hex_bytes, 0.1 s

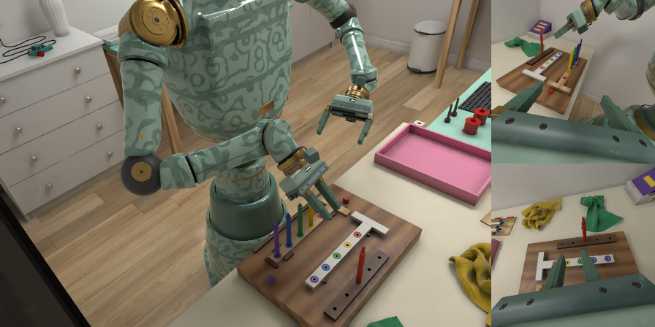R 132 636 611, 56 69 -46, -64 0 -77, 30. L 210 642 909, -48 39 -79, -85 0 52, 110. Base. Camera 1588, -6 62 78, 100 9 0

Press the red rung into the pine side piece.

86487C8C68018087E9BB2800800800800800800000800800800
